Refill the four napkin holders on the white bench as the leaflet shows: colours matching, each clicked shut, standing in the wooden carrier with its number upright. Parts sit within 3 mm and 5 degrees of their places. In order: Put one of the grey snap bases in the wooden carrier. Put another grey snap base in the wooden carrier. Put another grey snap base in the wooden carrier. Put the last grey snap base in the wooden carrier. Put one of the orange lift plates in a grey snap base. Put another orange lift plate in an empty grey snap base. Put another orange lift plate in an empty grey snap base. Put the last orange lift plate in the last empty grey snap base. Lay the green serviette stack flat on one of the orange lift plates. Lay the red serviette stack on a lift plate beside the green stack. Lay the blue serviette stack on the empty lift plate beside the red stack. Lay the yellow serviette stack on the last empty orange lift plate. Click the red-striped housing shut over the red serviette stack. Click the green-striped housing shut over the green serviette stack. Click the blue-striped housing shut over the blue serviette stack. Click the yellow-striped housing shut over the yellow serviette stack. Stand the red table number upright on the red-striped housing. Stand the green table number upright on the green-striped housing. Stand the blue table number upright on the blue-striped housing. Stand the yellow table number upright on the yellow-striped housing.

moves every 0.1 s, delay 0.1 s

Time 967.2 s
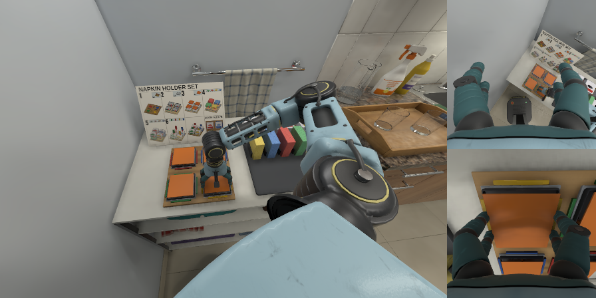C548 R492640330500600501401500489098t518444632i519557632m481557632r481443632e562554338 L429472300463577552578494563111t519566631i519434631m481434631r481566631e446487221 E459549

hold
Rm500486503r500514503
R500501499t500505501i500493501m500493501r500506501
R500500499t500499500i500501500m500501500r500499500
Rt500498500i500502500m500502500r500498500
R500497499t500497500i500503500m500503500r500497500
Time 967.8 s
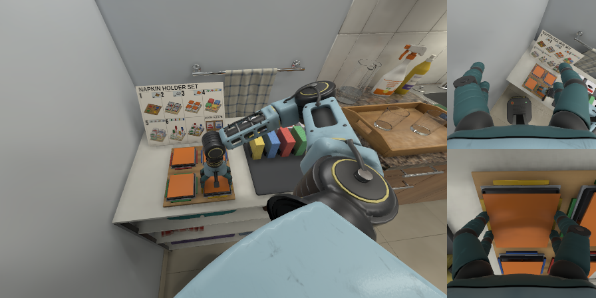C548 R492640330500600501401501489100t518442632i519558632m481558632r481442632e562554338 L429472300463577552578494563111t519566631i519434631m481434631r481566631e446487221 E459549

R501488500499501501500
R503476501497503503500
R510466506494508505500t500489497i500510497m500510497r500490497
R517461512492513506500t500489496i500510496m500510496r500490496
